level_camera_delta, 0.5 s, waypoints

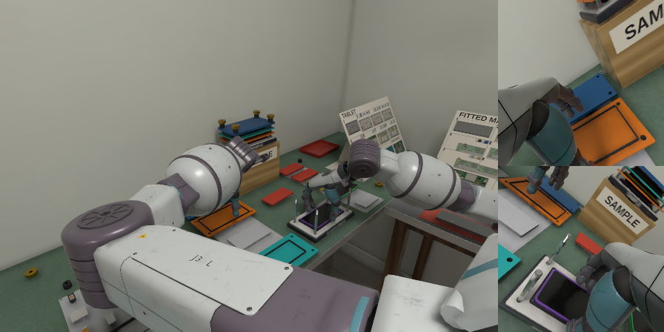R 226 571 822, 6 100 4, -67 1 74, 64, tips 21 16 153, 34 101 155, 9 101 155. L -96 548 839, 0 100 1, 66 1 -75, 98, tips 21 1 154, 34 -117 155, 9 -117 154. Base. Camera 1466, -1 44 90, 100 3 0

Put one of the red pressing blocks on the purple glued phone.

R500485501500500500512t500494500i500506500m500506500 L500500500500500500499t499500500i500500500m500500500 B500500500
